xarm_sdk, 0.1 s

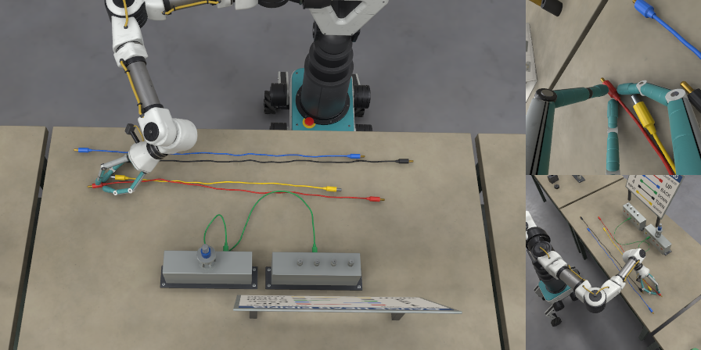R 537 -652 14, 19 -75 -64, -16 62 -77, 15, tips 0 -14 199, 12 6 199, -12 6 199. Base. Camera 1305 -237 1703, -43 1 -90, -2 100 2
arm.set_servo_cartesian([536.7, -652.4, 13.7, -129.6, 0.0, -165.6])
arm.set_gripper_position(71)
arm.move_thumb(0.0, -14.4, 199.3)
arm.move_index(12.5, 5.6, 198.8)
arm.move_middle(-11.7, 5.7, 198.6)
base.move(0.0, 0.0, 0.0)

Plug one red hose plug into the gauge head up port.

arm.set_servo_cartesian([537.2, -652.3, 10.5, -129.6, 0.0, -165.6])
arm.set_gripper_position(41)
arm.move_thumb(0.0, -10.4, 199.3)
arm.move_index(9.4, 5.2, 199.9)
arm.move_middle(-8.7, 4.7, 199.7)
base.move(0.0, -0.1, 0.0)
